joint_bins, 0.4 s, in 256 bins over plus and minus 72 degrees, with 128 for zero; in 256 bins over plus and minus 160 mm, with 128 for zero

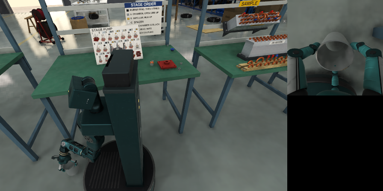R joints 24 14 81 40 -90 97, 465 -90 122, 0 0 -100, -48 -88 0, 90, tips 0 -53 152, 47 27 152, -47 27 153. Torso joints 52. Base. Camera -215 501 1328, 3 -79 -62, -100 -1 -3

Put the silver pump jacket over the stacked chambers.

125 127 130 128 129 131 131 128 128 128 128 128 128 128 128 128 128 128 128 128
